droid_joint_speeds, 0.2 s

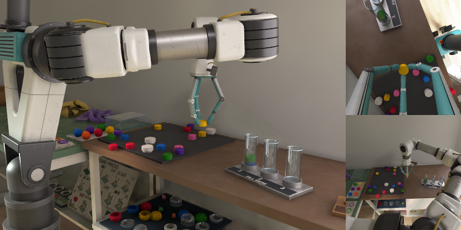R joints 103 42 -90 98 -85 93 109, 531 -122 123, 0 0 -100, -60 80 0, 27, tips 0 -19 199, 17 10 200, -18 10 199. Torso joints 270. Base. Camera -293 -916 388, 64 73 -21, 75 -66 0

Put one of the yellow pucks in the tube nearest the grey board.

[0.05, 0.54, 0.07, 0.00, 0.00, 0.15, -0.54, 0.93, 0.000, 0.000, 0.000, 0.000, 0.000, 0.000, 0.000, 0.000, 0.000, 0.000, 0.000, 0.000, 0.00]
